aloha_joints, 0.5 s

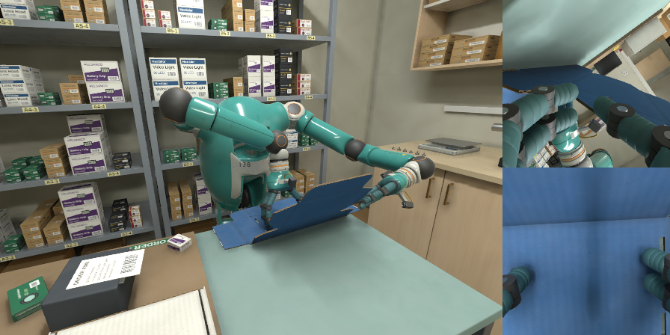R joints 108 39 -98 106 -100 66 0, 459 -27 21, 29 -1 -96, 6 -100 3, 92, tips 0 -55 145, 12 54 147, -12 56 146. L joints 53 46 -24 61 -54 81 -32, 557 176 81, 3 -96 -29, 77 -16 61, 12, tips 0 14 146, 12 -15 147, -12 -14 147. Torso joints 478. Base. Camera 1036 -342 392, -90 33 -30, 35 94 -3
[0.929, 0.803, -0.418, 1.064, -0.938, 1.421, -0.550, 0.09, 0.000, 0.014, 0.146, 0.012, -0.015, 0.147, -0.012, -0.014, 0.147, 1.889, 0.678, -1.718, 1.852, -1.744, 1.158, -0.007, 0.73, 0.000, -0.055, 0.145, 0.012, 0.054, 0.147, -0.012, 0.056, 0.146, 0.478, 0.000, 0.000, 0.000]

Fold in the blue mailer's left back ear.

[0.849, 0.818, -0.402, 1.305, -1.173, 1.228, -1.037, 0.00, 0.000, 0.005, 0.146, 0.012, -0.005, 0.147, -0.012, -0.005, 0.147, 1.880, 0.676, -1.728, 1.854, -1.759, 1.151, 0.002, 0.73, 0.000, -0.056, 0.146, 0.012, 0.054, 0.147, -0.012, 0.052, 0.148, 0.477, 0.000, 0.000, 0.000]
